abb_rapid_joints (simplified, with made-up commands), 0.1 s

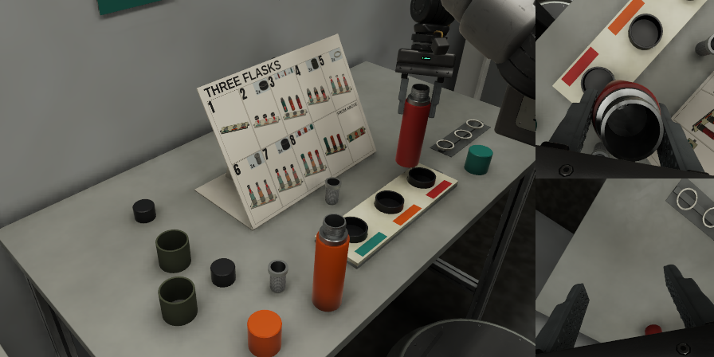R joints 131 53 -126 121 -76 19 108, 437 -381 272, 1 0 -100, -70 71 0, 73. L joints 113 -11 -113 116 -67 26 148, 328 41 183, -15 31 -94, 90 44 0, 52. Torso joints 761. Base. Camera -75 957 687, 54 -61 -58, -74 -67 0
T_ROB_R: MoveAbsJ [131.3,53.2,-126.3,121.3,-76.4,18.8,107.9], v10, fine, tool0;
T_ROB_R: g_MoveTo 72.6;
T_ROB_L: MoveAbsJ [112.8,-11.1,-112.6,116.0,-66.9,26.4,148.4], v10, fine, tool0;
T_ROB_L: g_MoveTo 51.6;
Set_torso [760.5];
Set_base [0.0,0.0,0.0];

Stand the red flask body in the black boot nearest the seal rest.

T_ROB_L: MoveAbsJ [112.6,-11.4,-112.1,116.8,-66.9,26.2,149.6], v40, fine, tool0;
T_ROB_L: g_MoveTo 41.7;
